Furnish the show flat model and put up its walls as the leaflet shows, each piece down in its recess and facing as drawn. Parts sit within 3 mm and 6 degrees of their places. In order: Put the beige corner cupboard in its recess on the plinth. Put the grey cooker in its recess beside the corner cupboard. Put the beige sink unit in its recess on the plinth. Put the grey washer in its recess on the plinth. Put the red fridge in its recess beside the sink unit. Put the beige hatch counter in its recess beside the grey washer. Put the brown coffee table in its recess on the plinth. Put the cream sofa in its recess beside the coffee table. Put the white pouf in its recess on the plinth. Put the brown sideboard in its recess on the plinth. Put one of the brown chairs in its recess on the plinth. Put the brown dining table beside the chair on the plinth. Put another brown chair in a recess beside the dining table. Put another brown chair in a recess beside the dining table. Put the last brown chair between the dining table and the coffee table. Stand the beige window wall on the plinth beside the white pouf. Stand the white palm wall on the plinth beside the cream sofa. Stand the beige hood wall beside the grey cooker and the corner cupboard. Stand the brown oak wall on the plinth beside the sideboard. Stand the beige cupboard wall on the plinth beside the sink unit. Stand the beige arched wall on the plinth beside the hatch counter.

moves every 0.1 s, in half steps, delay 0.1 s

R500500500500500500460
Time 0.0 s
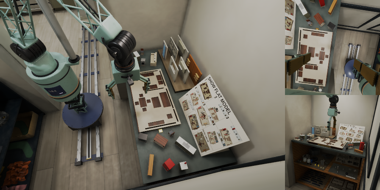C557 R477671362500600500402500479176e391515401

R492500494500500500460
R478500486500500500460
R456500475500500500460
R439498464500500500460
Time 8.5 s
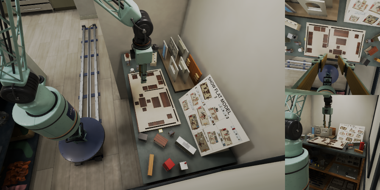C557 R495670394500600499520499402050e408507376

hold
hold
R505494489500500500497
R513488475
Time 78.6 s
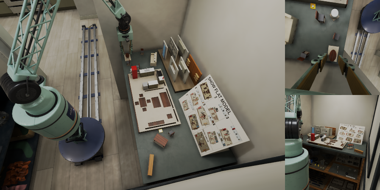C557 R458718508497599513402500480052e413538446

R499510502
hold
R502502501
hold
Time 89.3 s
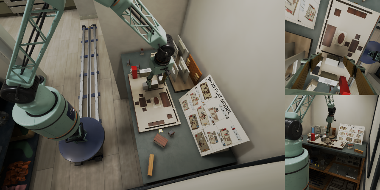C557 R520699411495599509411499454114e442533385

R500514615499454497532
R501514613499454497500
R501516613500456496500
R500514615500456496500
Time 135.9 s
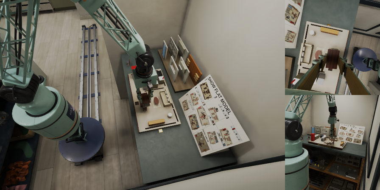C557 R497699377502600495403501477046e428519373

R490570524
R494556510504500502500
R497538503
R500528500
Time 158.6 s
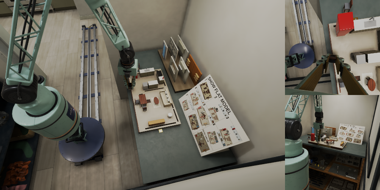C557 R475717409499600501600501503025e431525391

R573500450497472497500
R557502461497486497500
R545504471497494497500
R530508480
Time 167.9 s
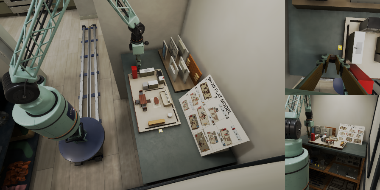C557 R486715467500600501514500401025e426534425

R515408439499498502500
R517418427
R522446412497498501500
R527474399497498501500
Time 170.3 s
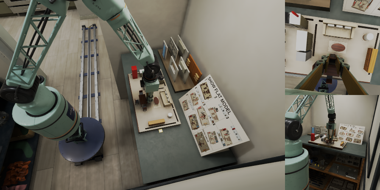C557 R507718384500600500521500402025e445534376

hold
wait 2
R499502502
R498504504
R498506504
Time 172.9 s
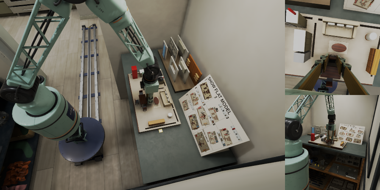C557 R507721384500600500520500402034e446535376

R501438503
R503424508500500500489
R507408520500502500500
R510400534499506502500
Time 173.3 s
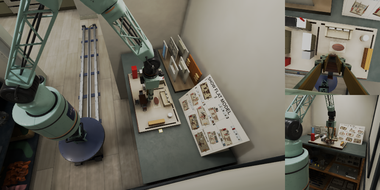C557 R507709385501600500520500402034e440529376

R518418560499518502500
R526444584499528502500
R533472603499538502500
R536482612501544503500
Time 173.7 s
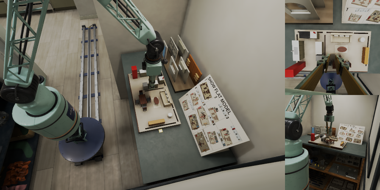C557 R511693399500600499506499400023e431523380

R536490612502548501500
R536492612503548499500
R534490612503548499500
R536490612503548499500
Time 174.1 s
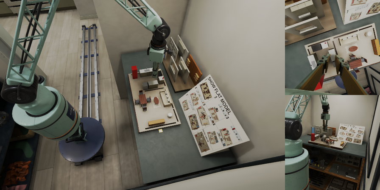C557 R519690424499600498468498405023e435529396

R536490612503548499500
R533490613503546497500
R534490612503546497500
R534490612503548497500
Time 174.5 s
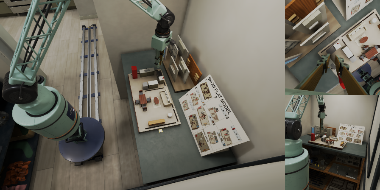C557 R526688447499600498438498421023e438536408

R536490612503548497500
R534490612503548497500
R536490610503548497500
R534490610503546497500
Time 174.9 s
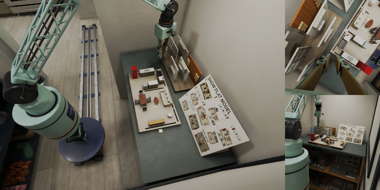C557 R533685469499600498415498447023e442546420

R534490612503544497500
R533492609503540497500
R532494600503530497500
R528496588503520497500
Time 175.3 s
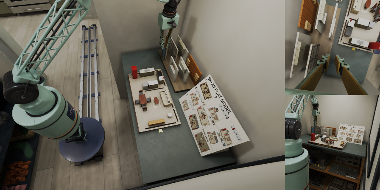C557 R539683491499600499404499473023e446559432

R523500570503510497500
R517506553
R513512531
R508514518503500499500
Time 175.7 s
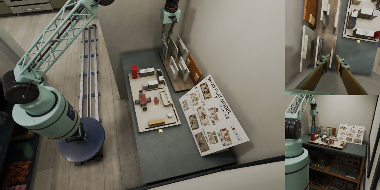C557 R543683502500600499403499477023e449568439

R503512508
R501508503
hold
R500502500
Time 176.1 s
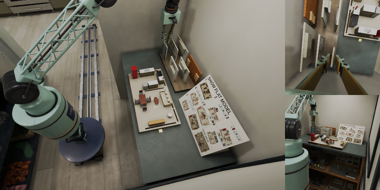C557 R543685503500600499403500478023e450569440

hold
hold
hold
R499522502
R499542502
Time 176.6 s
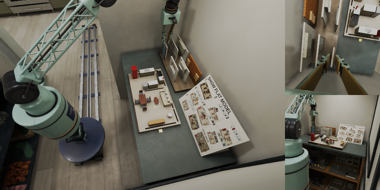C557 R543685503500600500403500478023e450569440

R498554504
R497546501
R497530501
R498518499
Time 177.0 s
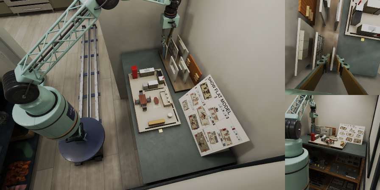C557 R543695504500600500403500478023e451573441

R500506500
hold
hold
R500498500500500500477
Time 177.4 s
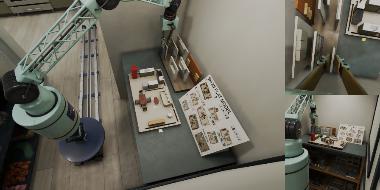C557 R543697504500600500403500478023e451573441

hold
hold
hold
hold
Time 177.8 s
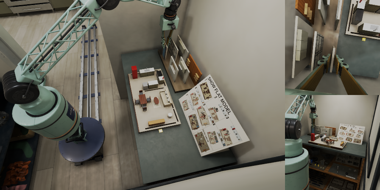C557 R543696504500600500403500478008e451573441

hold
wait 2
R500488500
R500476500
R498464499
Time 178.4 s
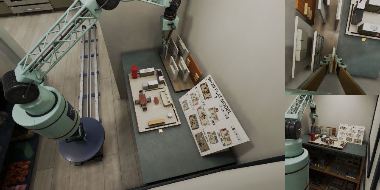C557 R543695504500600500403500478007e451572441

R499464497
R500464478
R502462453
R502464423
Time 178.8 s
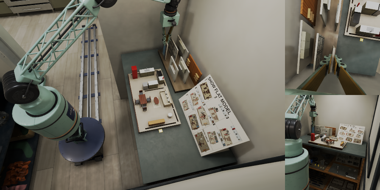C557 R543688501500600499403500477007e449566438

R502466401
R501474388501500503500
R503476384
R503480384
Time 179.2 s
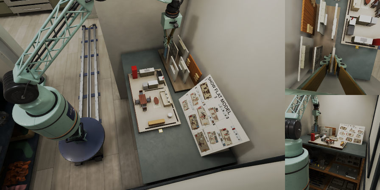C557 R543682481501600502403501477007e447553423

R503482384
R503482384497502501500
R504482382499502502500
R504482382
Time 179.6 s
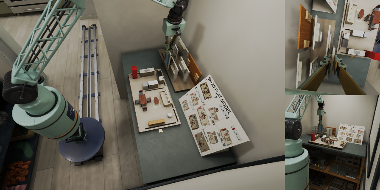C557 R544679460500600502402501478007e446546413

R504484382
R501484383
R503482384
R503482384499500502500
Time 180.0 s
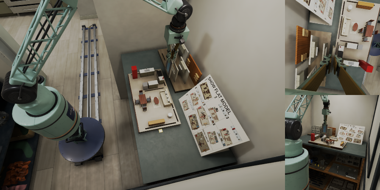C557 R545675436500600503402501478007e444538399

R503482384
R503482384
R503482384497502501500
R503484384497502501500
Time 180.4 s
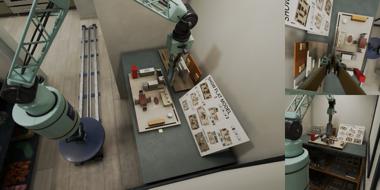C557 R545671410500600504402501478007e442532382

R501484383
R503484384499500502500
R504486382
R505492383
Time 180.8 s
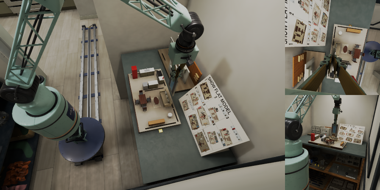C557 R545668389499600504402500479007e441530373

R509504385
R517526392
R523548403
R526566428498502499500
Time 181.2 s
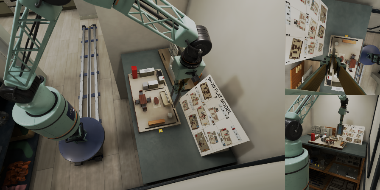C557 R548670363498600505402499479007e445533358

R526574454
R522568479
R516554492
R511536500
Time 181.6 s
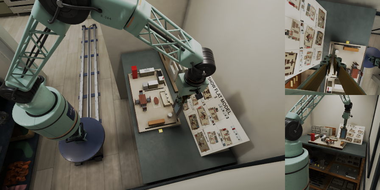C557 R552683354498600505402499480007e452539355

R507524503
R506514502
R504510502
hold
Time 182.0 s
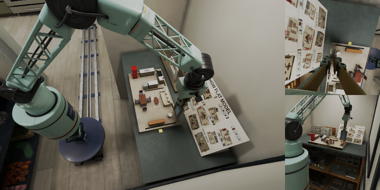C557 R554689354499600504402500480007e455543355

hold
hold
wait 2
R500502500
R499504502
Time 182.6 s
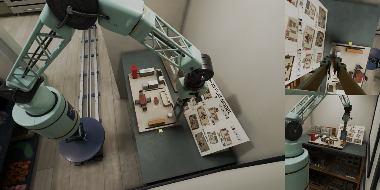C557 R554689354499600504402500480007e455543355

R498506504
R498508504
R500506500
R502504496
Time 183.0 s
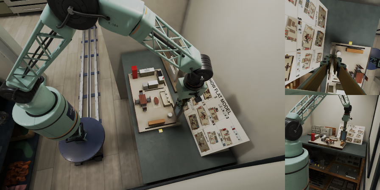C557 R554691355499600504402500480007e455543355

R502502494
R500502494
R500502496
R501504498
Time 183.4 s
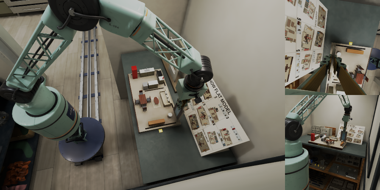C557 R554691354499600504402500480007e455544355

R502508501498500499500
R500510504496500500500
R497508507494500500500
R498506510493498497500
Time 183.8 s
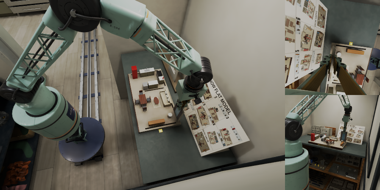C557 R554693354499600503402499480007e456544356

R498506510493498497500
R499506508
R498510504
R500512500
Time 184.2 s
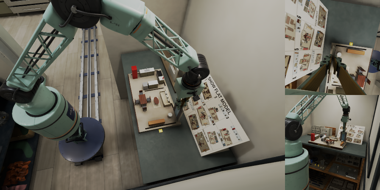C557 R554694356500600499402500479007e456544358

R501510498
R500506500502502501500
hold
hold
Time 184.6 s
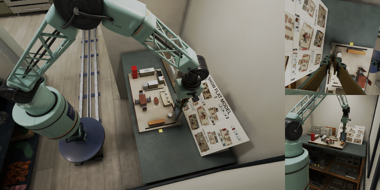C557 R554696355500600500402500480007e457545358

hold
hold
R500500500502500501510
hold
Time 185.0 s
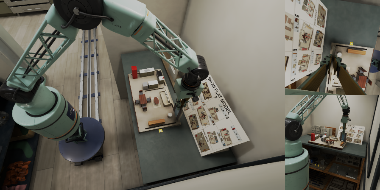C557 R554696356500600499402500480007e457545358

hold
hold
hold
hold
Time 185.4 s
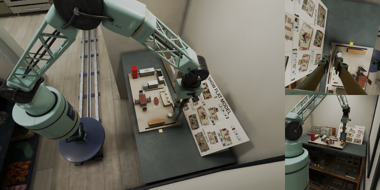C557 R554696356500600500402500480017e457545358

hold
R500484500
R499464502
R501436509
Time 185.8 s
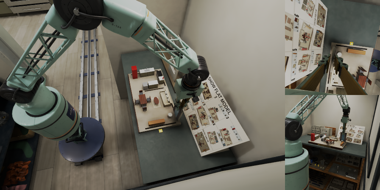C557 R554696356500600500402500480017e456545358

R502422520500500500507
R503426549
R504442580
R506470604499498502500
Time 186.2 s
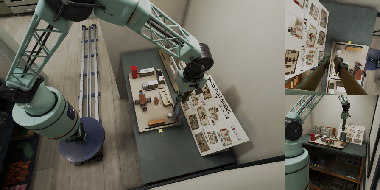C557 R554680362500600500402501480024e450538362

R506492615
R506506620
R508508622
R506504620
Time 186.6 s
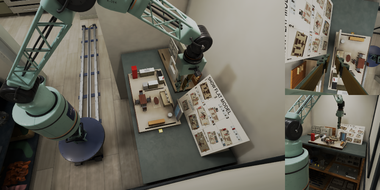C557 R555678385499600499402499479024e451540376

R506504620
R507504618
R507506618
R507506618503498499500
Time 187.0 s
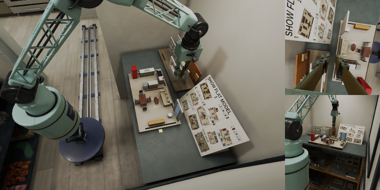C557 R557679410499600499402499479024e453545389

R506504620
R506506620
R507506618
R507504618
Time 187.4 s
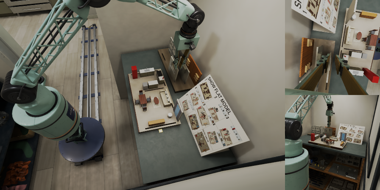C557 R558679434499600499402499478024e455552402

R506504620
R506504620
R507506618
R507506618
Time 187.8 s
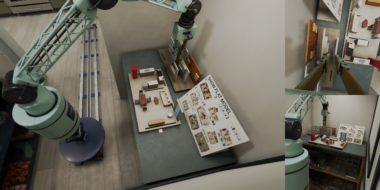C557 R560680459499600499402499478024e457562416

R507506618503498499500
R506504620
R507508618
R507508609
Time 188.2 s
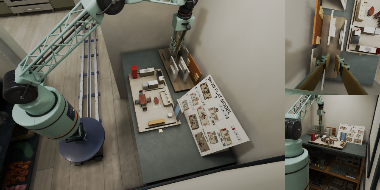C557 R561681483499600499403499478024e460576430

R507508598
R507510577
R507514557
R505514535
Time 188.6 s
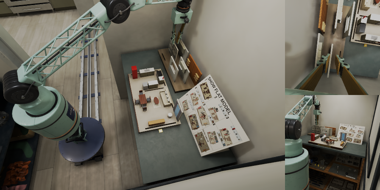C557 R562682500499600499403499478024e462590439

R503514519
R501512507
R503510503
hold
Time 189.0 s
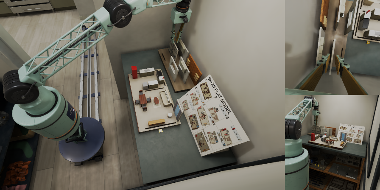C557 R562685505499600499403499478024e463597442

hold
hold
hold
hold
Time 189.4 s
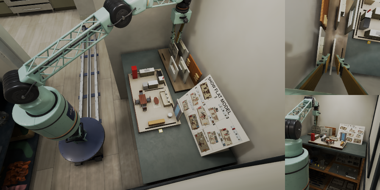C557 R562685505500600500403500477024e463597442

R498522499
R497542501
R499554502
R499544502
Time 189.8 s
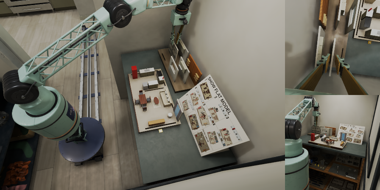C557 R562691505499600500403499478024e463598443

R499530502
R499518502
hold
R500502500
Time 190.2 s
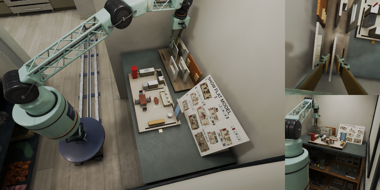C557 R562697506499600500403499478024e463598443

hold
R500500500500500500476
hold
R500500500
hold
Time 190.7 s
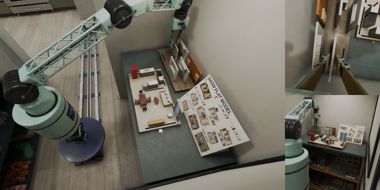C557 R562697506500600500403500478020e463598443

hold
hold
hold
hold
R500488500
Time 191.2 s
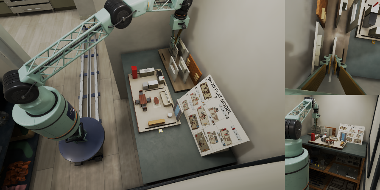C557 R562697506499600500403499477007e463598443

R500474500
R500462500
R500458500
R501448498
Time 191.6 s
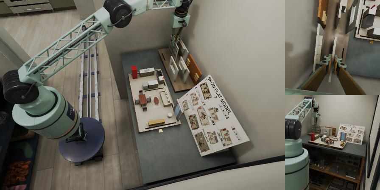C557 R562691506500600500403500478007e463596443

R500430496
R496408488
R496394479
R493390465
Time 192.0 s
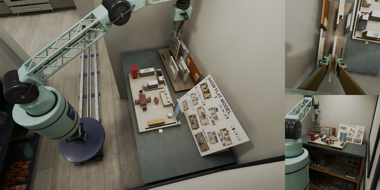C557 R561673504500600500403500477007e461591441

R491396449
R485410427
R484424409
R481448395497502501500
